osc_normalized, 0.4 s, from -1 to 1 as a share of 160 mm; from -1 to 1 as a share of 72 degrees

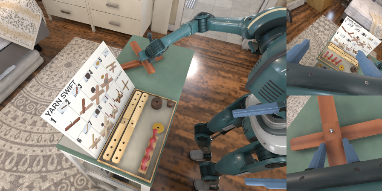R 537 -362 68, 26 -52 -81, -89 -47 1, 39. L 336 298 463, 86 -9 -50, 1 -98 20, 110. Base. Camera 523 433 777, 1 -60 -80, -100 -5 2

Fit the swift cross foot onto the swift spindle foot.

[0.000, 0.001, -0.059, 0.000, 0.000, 0.000, 0.47, 0.000, 0.000, 0.000, 0.000, 0.000, 0.000, -1.00, 0.000, 0.000, 0.000]
